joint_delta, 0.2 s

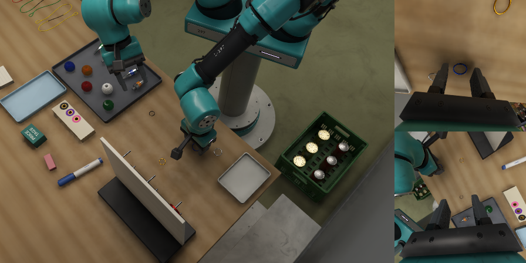R joints -11 27 96 2 43 -37, 649 -173 211, 24 40 -88, 71 -69 -12, 46. L joints -22 52 92 -26 47 17, 666 23 26, 0 0 -100, -42 -91 0, 47. Camera 1118 165 972, -45 -15 -88, -38 92 4

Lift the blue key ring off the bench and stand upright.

L503508504493488505500
